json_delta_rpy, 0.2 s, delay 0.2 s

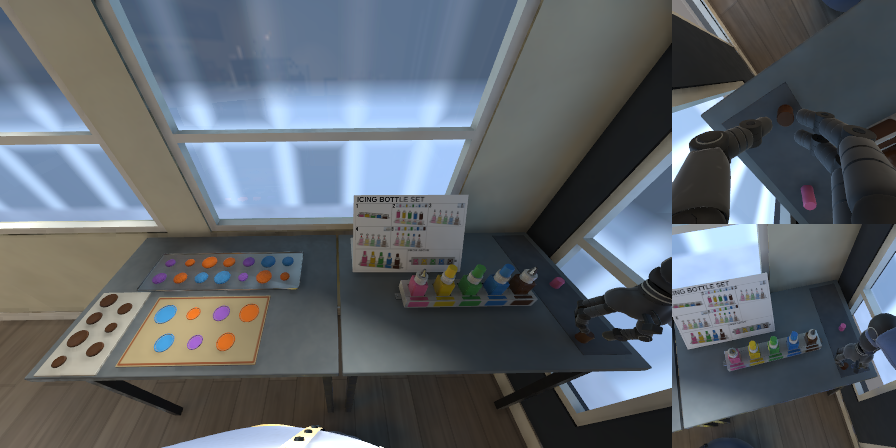R 584 -658 860, -1 0 -100, 38 93 -1, 30, tips 0 -27 177, 15 26 178, -15 26 178. Base. Camera 136 10 1520, 73 17 -66, 23 -97 -1

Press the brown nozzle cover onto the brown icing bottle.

{"arm": {"position": {"x": 0.3, "y": 0.7, "z": -14.3}}}
